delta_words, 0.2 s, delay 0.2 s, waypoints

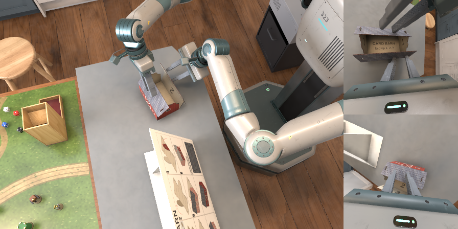R -86 988 492, 20 92 -35, -47 40 79, 33. L -5 1007 572, -54 83 14, -45 -42 79, 34. Base. Camera 1937, -1 93 37, 100 1 0

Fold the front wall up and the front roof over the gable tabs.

R right 1 down 4 away 1 tipleft 1 open 1 L left 34 up 8 near 20 tipaway 1 B500500500
